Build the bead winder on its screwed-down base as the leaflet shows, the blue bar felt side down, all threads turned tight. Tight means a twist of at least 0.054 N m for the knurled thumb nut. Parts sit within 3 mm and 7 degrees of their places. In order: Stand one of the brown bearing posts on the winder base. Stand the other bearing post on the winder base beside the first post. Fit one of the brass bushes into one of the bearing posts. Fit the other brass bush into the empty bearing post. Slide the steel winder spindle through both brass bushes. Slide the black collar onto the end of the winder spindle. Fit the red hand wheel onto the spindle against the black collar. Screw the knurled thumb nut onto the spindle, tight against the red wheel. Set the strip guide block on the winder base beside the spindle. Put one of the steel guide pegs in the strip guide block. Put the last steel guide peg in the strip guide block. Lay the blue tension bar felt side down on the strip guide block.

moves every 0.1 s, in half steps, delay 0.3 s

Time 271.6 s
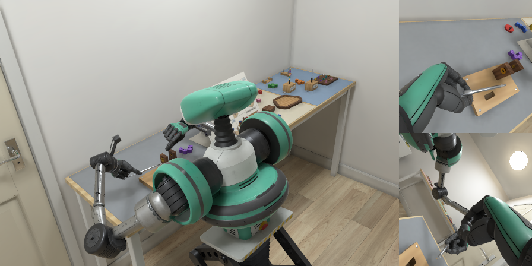C530 R456701569437556446496428430002t515534624i516558624m506544574r490540566l478539559e555717580 L421721556574564521553463423003t515466624i516441625m507455563r490457556l478458551e412709448

R507504523476522477500 L517500518
R507506523476522477500
R507506523478522478500e539492498
R508508521478522478500e540490500
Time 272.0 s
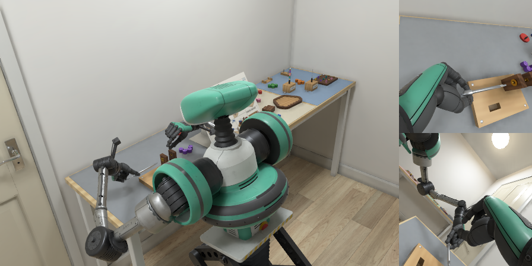C530 R458702574438557446474420446004t515533624i516560625m506543575r490540566l478539559e562718579 L419724560571563531564462433003t515466624i516441625m507455563r490457556l478458551e414710447

R508510521475522479500e539490498 Le494494498
R507512523475522479500
R507510523478522478500
R508512521478522478500
